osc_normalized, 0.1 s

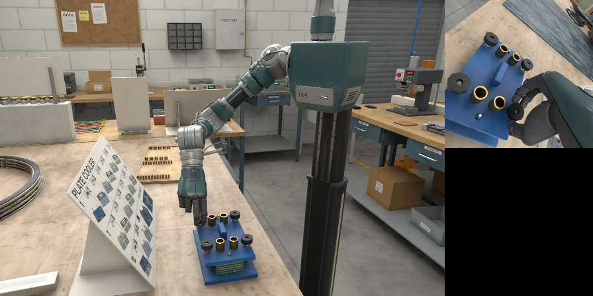R 545 -58 85, 1 0 -100, 63 78 0, 27, tips 14 27 124, 24 69 125, 6 68 125, -10 42 57, -22 42 51. Base. Camera 1043 528 545, -67 -67 -32, -70 71 0

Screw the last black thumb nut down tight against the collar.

[0.002, 0.003, -0.001, 0.003, -0.007, 0.266, 0.44, 0.003, 0.012, 0.006, 0.000, -0.010, 0.003, 0.000, -0.007, 0.007, 0.000, -0.004, 0.025, 0.002, -0.010, 0.024, 0.000, 0.000, 0.000]
